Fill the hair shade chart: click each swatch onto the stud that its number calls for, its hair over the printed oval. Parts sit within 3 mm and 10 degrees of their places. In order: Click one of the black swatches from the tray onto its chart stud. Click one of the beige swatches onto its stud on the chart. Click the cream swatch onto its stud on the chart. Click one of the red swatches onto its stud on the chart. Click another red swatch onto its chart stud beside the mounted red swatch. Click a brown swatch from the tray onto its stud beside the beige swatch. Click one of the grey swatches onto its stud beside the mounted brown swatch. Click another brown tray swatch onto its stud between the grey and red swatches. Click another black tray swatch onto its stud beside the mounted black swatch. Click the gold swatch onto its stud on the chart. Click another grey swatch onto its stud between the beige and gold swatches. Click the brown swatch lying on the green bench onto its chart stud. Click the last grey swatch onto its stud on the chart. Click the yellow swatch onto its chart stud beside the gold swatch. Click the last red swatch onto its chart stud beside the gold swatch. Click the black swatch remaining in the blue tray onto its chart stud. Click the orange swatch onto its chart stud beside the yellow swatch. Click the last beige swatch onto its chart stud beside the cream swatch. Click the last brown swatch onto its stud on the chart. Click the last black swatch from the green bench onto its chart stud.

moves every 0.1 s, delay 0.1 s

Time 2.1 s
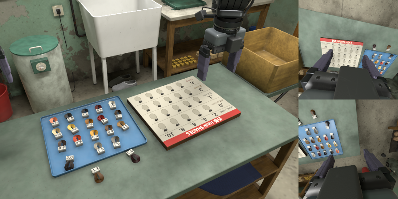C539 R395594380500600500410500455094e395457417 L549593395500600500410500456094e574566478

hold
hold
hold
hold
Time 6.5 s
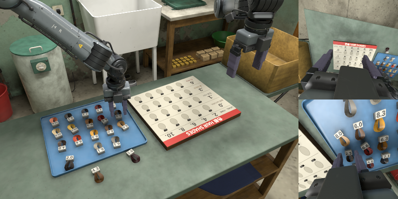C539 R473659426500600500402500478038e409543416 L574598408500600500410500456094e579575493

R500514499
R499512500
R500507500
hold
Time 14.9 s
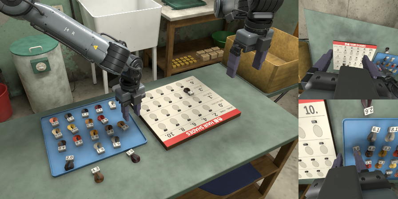C539 R486653415500600500420500440038e417546410 L574598408500600500410500456094e579575493

R489513492500499500500
R497510498
R500506501
hold
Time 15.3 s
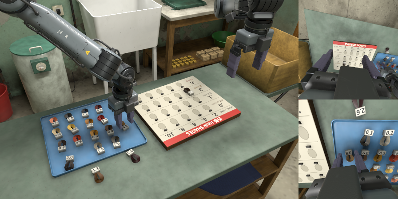C539 R480658411500600500421500439038e415545410 L574598408500600500410500456094e579575493

hold
hold
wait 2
R500506499
R500511499
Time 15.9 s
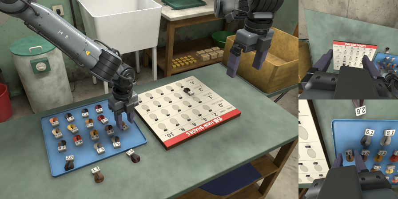C539 R480659411500600500421500439038e415545410 L574598408500600500410500456094e579575493

R500513500
R500512499
hold
R500501500
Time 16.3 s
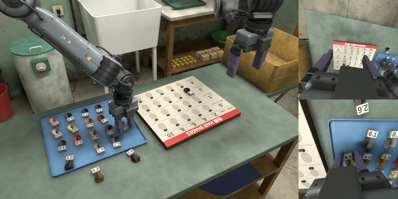C539 R480664411500600500421500439038e417547411 L574598408500600500410500456094e579575493

hold
R500500500500500500462
hold
hold
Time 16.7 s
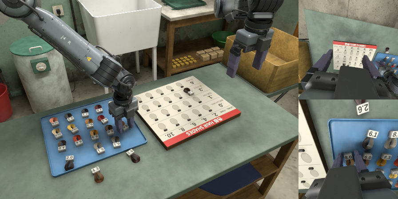C539 R480664411500600500421500439038e417547411 L574598408500600500410500456094e579575493

hold
hold
hold
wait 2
R500492500
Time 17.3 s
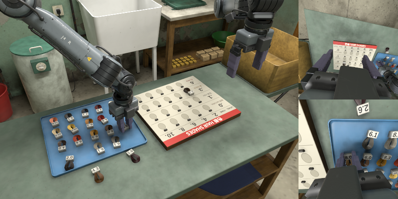C539 R480664411500600500421500439023e417548411 L574598408500600500410500456094e579575493

R501482500
R508476500500501500500e497493493
R518474500500502500500
R531477500500502500500
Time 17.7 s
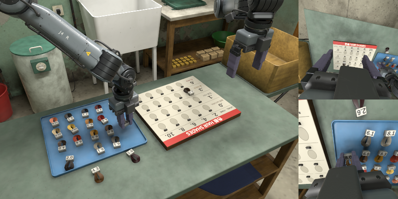C539 R481657411500600500420500439023e416545409 L574599408500600500410500456094e579575493

R541483500500503500500
R546489501500503501500
R547493500500503501500
R547496500500503500500
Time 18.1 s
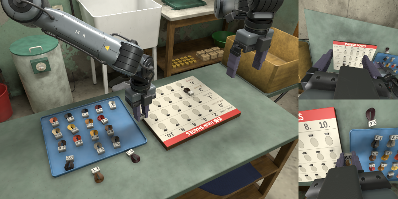C539 R498649411500600500418500443023e426552407 L574598408500600500410500456094e579575492

R546499501500503500500e543518498
R545502501500503500500e543515498
R543504500500503500500
R533508500500503500500
